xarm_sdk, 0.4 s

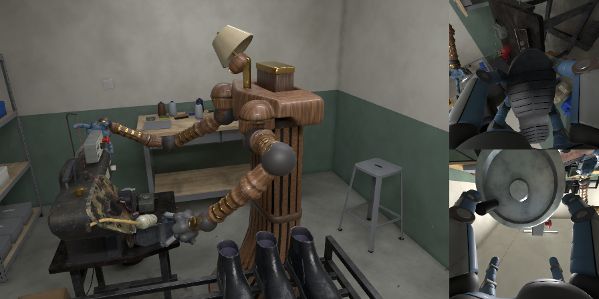R 806 -262 1243, 18 98 -1, -69 13 72, 195, tips 0 -118 176, 110 0 179, 0 110 179, -110 0 179. L 502 257 947, 41 -77 -49, -55 22 -80, 97, tips 0 76 178, 38 -10 178, 0 -41 179, -76 10 179. Base. Camera 634 1615 1823, -26 -90 -36, -96 29 -4
right.set_servo_cartesian([806.2, -261.7, 1243.1, 90.6, 44.2, 170.2])
right.set_gripper_position(850)
right.move_thumb(0.0, -117.6, 175.6)
right.move_index(110.0, 0.2, 178.9)
right.move_middle(0.0, 109.9, 178.5)
right.move_ring(-110.0, 0.2, 178.8)
left.set_servo_cartesian([501.8, 256.7, 947.4, -121.4, -19.6, -140.3])
left.set_gripper_position(422)
left.move_thumb(0.0, 75.6, 178.3)
left.move_index(38.3, -9.5, 177.9)
left.move_middle(0.3, -40.9, 178.6)
left.move_ring(-75.9, 9.7, 178.9)
base.move(0.0, 0.0, 0.0)

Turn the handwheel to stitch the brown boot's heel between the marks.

right.set_servo_cartesian([774.6, -257.7, 1283.9, 90.2, 45.0, 169.9])
right.set_gripper_position(823)
right.move_thumb(0.0, -107.5, 179.8)
right.move_middle(0.0, 109.9, 178.6)
left.set_servo_cartesian([496.8, 251.5, 949.2, -121.8, -19.0, -140.6])
left.set_gripper_position(357)
left.move_thumb(2.0, 42.9, 173.0)
left.move_index(-0.8, 20.4, 153.0)
left.move_middle(-8.9, 4.9, 150.7)
left.move_ring(-36.1, -23.1, 169.0)
base.move(0.1, 0.1, 0.0)
